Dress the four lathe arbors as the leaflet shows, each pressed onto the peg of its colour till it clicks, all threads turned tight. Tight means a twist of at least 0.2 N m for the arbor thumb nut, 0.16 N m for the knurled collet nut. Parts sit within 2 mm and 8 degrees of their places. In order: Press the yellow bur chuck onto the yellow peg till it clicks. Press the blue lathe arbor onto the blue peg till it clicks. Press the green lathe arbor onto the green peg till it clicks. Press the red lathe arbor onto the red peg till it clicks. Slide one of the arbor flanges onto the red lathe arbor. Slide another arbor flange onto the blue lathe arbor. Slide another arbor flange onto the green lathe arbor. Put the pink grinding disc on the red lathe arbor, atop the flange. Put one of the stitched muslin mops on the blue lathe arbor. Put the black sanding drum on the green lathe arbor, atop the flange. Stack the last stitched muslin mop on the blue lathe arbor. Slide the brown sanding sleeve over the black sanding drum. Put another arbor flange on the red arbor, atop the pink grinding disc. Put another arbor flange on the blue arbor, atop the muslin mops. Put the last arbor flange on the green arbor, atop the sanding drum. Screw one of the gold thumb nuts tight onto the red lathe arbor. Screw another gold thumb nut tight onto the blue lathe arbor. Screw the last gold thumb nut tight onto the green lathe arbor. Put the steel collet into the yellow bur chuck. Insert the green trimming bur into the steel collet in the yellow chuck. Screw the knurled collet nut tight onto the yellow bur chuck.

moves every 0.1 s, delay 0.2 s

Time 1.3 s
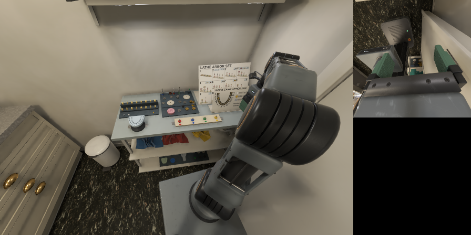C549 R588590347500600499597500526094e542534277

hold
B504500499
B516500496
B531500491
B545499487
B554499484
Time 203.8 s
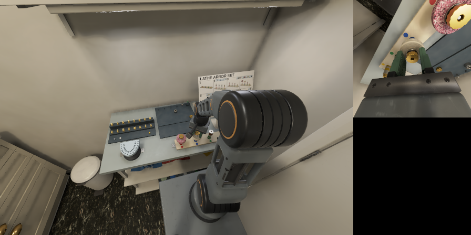C549 R531640343500600500410500543033e535534280

hold
R500500500500500500466
hold
hold
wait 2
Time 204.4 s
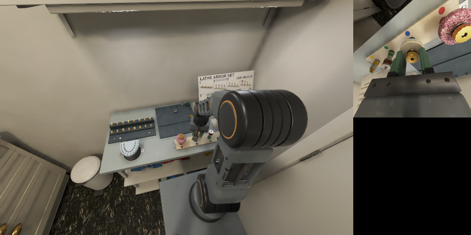C549 R531640343500600500401500514033e535534280

hold
R500499500500504500500
R500500500500523500500
R501500500500544500500
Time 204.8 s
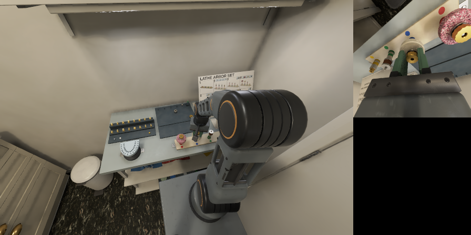C549 R531640343500600500401500515026e535534280

R501500500500555500500
R501500500500557500500
R501500500500557500500
R501500500500557500500
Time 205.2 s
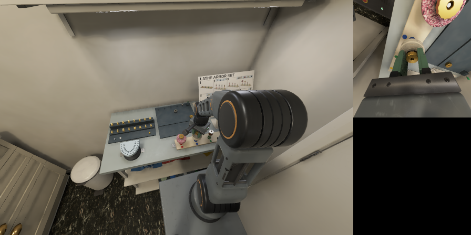C549 R531640343500600500429500571026e535534280

R501500500500557500500
R501500500500557500500
R501500499500557500500
R501500499500556500500
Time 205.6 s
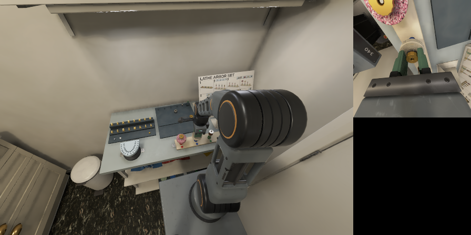C549 R531640343500600500505500600026e535534280

R501500499500556500500
R501500499500557500500
R501500499500557500500
R501500498500557500500
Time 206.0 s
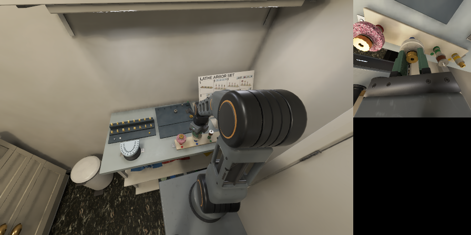C549 R531640344500600500571500571026e535534280

R501500498500557500500
R501500498499556500500
R500500498499556500500
R500500498500557500500
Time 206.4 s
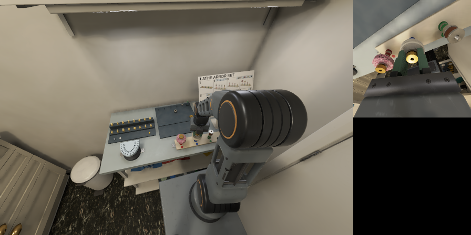C549 R531640344501600501599499484026e535534280

R500500498500557500500
R500500498500557501500
R500500499500557501500
R499500499500556500500
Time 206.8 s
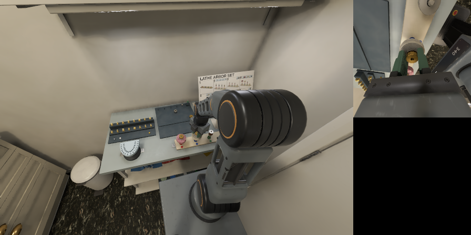C549 R531640344501600500554500416026e535534280

R499500499500557500500
R499500499500557501500
R499500499500557500500
R499500500500556500500
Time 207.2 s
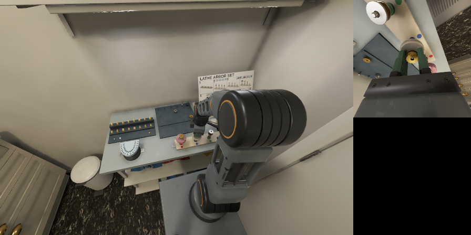C549 R531640343501600500474500403026e535534281

R500500500500556500500
R500500500500553500510
R500500500500534500508
hold
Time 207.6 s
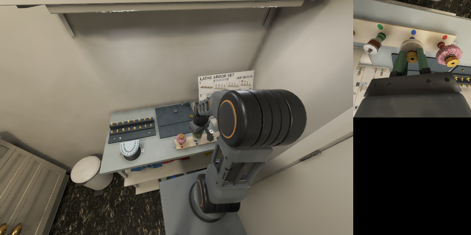C549 R531640343501600500411500454026e535534281

hold
hold
hold
hold
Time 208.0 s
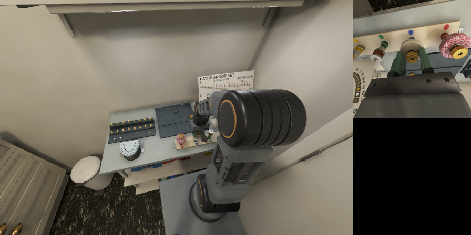C549 R531640343501600500404500472034e535534281

hold
R500500500500477500500
R500500500500454500500
R500500500500444500500
R500500500500443500500
R500500500500443500500
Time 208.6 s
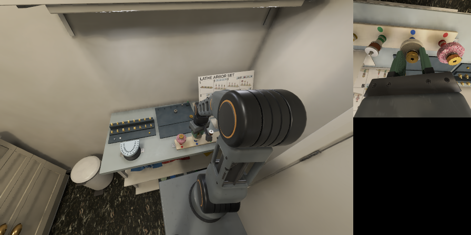C549 R531640343501600500413500451034e535534281

R500499500500444500500
R500499500500444500500
R500500500500443500500
R500500500500443500500
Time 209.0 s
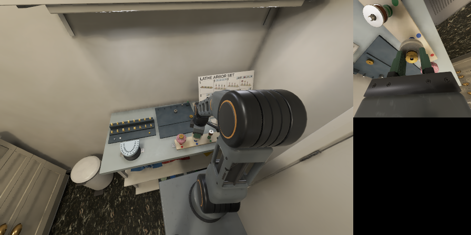C549 R531640343501600500477500403034e535534280

R500500500500443500500
R500500500500443500500
R500500500499444500500
R500500500499444500500
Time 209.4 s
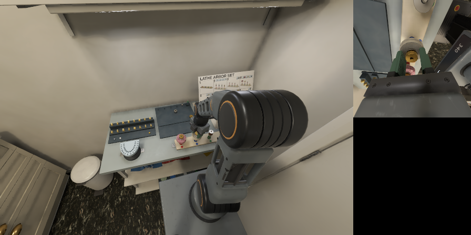C549 R531640343501600500565500424034e535534280

R500500501500443500500
R500500500500443500500
R500500500500444500500
R500500500500444500500
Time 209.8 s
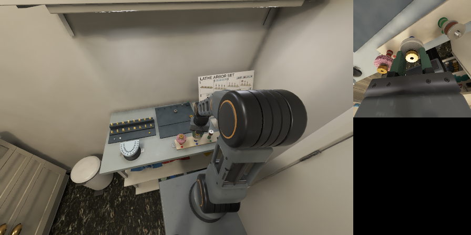C549 R531640343500600500599500487034e535534280

R500500500500444500500
R500499500500444500500
R500499500500443500500
R500500500500443500500
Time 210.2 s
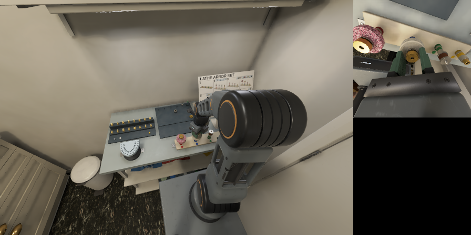C549 R531640343500600500569500572034e535534281

R500500500500443500500
R500500500500444500500
R500500500500443500500
R500500500500443500500
